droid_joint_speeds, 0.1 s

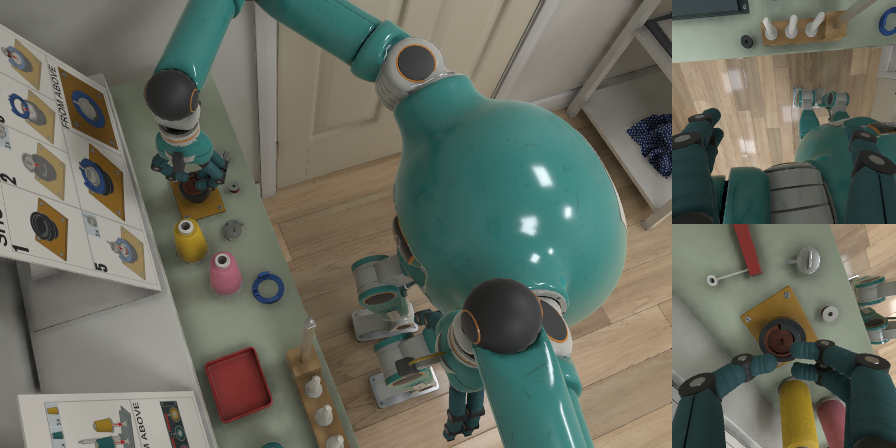R joints 116 76 -70 112 102 -93 -96, 483 -203 63, -1 1 -100, -94 35 1, 12, tips 0 -15 129, 12 14 130, -12 14 130. L joints 151 102 -56 141 -29 108 -5, 220 247 233, 0 0 -100, 0 -100 0, 126, tips 0 75 145, 12 -74 147, -12 -74 147. Torso joints 320. Base. Camera 462 362 989, -20 -41 -89, -96 26 9

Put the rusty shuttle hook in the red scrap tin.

[-0.01, 0.01, 0.01, 0.00, -0.01, 0.01, -0.04, 0.90, 0.000, -0.018, 0.013, 0.000, 0.018, 0.014, 0.000, 0.013, 0.014, 0.00, -0.01, 0.00, 0.00, 0.00, 0.00, 0.01, 0.00, 0.000, 0.000, 0.000, 0.000, 0.000, 0.000, 0.000, 0.000, 0.000, 0.000, 0.000, 0.000, 0.00]
